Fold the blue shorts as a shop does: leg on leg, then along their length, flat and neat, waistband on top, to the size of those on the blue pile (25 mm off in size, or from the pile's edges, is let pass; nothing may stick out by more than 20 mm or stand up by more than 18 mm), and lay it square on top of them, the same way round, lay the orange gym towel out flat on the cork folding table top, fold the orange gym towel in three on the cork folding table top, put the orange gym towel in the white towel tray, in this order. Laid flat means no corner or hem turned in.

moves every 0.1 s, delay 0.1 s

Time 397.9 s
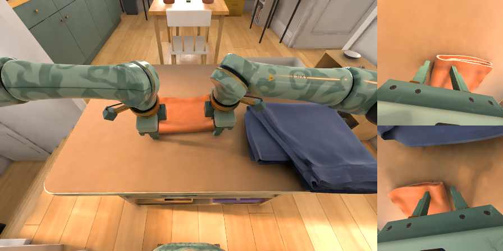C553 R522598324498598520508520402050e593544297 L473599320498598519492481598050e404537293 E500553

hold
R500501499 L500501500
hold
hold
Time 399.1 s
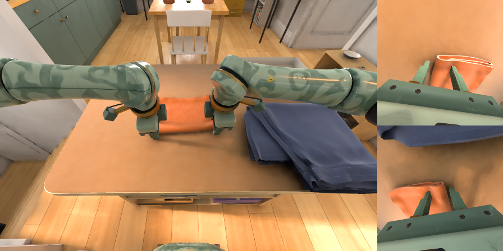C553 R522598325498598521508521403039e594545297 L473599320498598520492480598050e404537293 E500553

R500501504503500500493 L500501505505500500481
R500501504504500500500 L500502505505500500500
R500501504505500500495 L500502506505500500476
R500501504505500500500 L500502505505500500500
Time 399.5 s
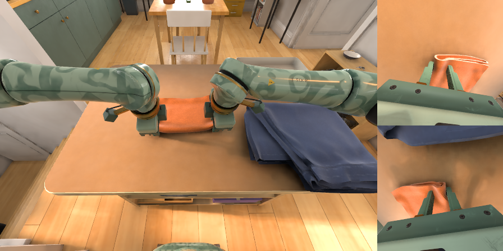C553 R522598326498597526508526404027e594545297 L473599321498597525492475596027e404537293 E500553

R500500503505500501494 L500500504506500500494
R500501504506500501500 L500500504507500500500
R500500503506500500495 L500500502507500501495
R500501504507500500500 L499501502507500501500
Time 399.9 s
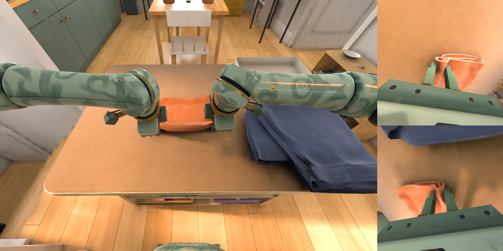C553 R522598327497594534508534406018e595545296 L473599323498594534492466594018e404538293 E500553

R500501504507500501494 L500500503507500500494
R500501503507500501500 L500500503507500500500
R500501502506500500493 L500500502506500501492
R500500502504500500493 L500500501503500500492
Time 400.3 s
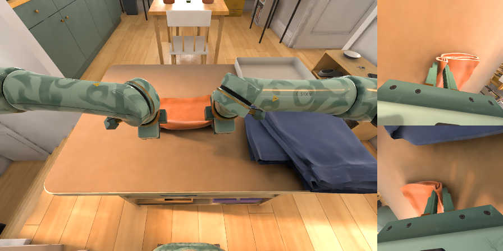C553 R521598328496590543507543410009e596546296 L473599324497590544493456590013e404538293 E500553

R500501502501500500495 L500500501501500500494
R501502501 L499500501500500500494
L500500500500500500494
L500500500
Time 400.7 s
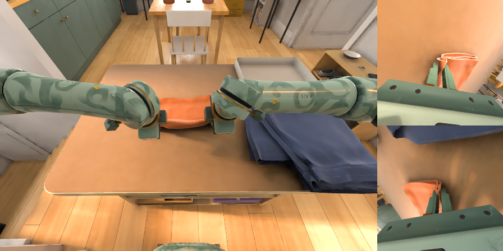C553 R521597329496589545507545411008e596546296 L473599324497589545493455589012e404539293 E500553

hold
hold
R501498501 L500497501
R501493502 L500492503499500500500
R500487504498500499500 L500486505498500500500
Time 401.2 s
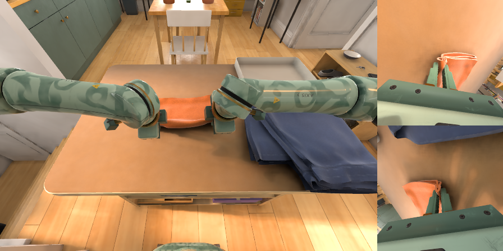C553 R521596329496589545507545411008e596545296 L473598324497589545493455589012e404538293 E500553

R500482505 L499481507498500500500
R499479508498500500500 L499479509498500500500
R500479511497501500500 L499480511497500500500
R500480513 L499481513497500500500
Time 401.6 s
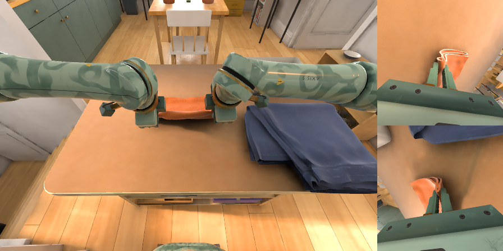C553 R521589332496591542507542410008e595541296 L473590328497591542493458590012e404534293 E500553

R499481515498500500500 L499480515497500500500
R499481515497500500500 L500481515497500500500
R500481515497500500500 L500481515498501500500
R500482515498501500500 L500482515498501500500
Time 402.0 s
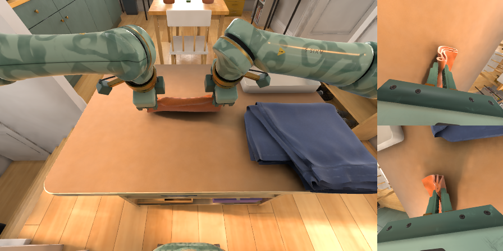C553 R521581338497593538507538408008e593536298 L473582335497593538492462592012e405529293 E500553

R500482515498501500500 L500482516498500500500
R500482515 L500482516498500500500
R500483515498501500500 L500483516498501500500
R501483516498501499500 L500483517498501500500
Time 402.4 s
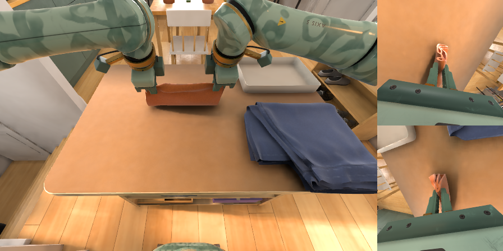C553 R521573345497594535506535407008e590531299 L473574342498594535493465593012e407526294 E500553

R501483516498501499500 L500483517498501500500
R500483515498501500500 L500483517498501500500
R500483516498501500500 L500483517498501500500
R501483516 L501483517
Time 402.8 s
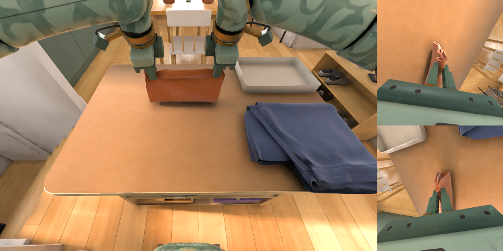C553 R521566352498595531505531405008e585527300 L472567350499595531495468595012e411523295 E500553

R502483515499501500500 L501483517499501500500
R502483515 L502483516499501500500
R502483515499501500500 L502483516499501501500
R503483515 L503484517499501501500
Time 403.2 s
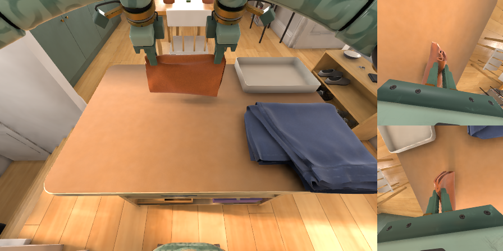C553 R521559360498596529504530405008e580522301 L473560357499596529496471595012e417520297 E500553

R504483515500502500500 L504484517499501500500
R504485514500502500500 L504484515
R503486512499501500500 L503486513500501500500
R503489508 L502490509
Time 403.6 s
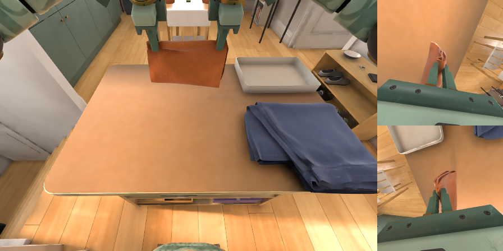C553 R523552366499596528502528404008e574517301 L474553365499596528497472596012e425517299 E500553

R502493505 L501494506
L501496502
L500498500
R500499499
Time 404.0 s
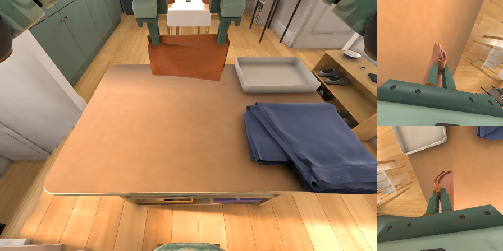C553 R523550368499596528502528404008e571516301 L475551367499596528498472596012e429516299 E500553

L500499499499501500500
hold
hold
hold
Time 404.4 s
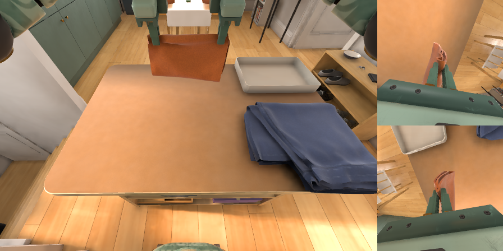C553 R523550368499596528502528404008e571515301 L475551367500596527498473596012e430516299 E500553

hold
hold
hold
hold
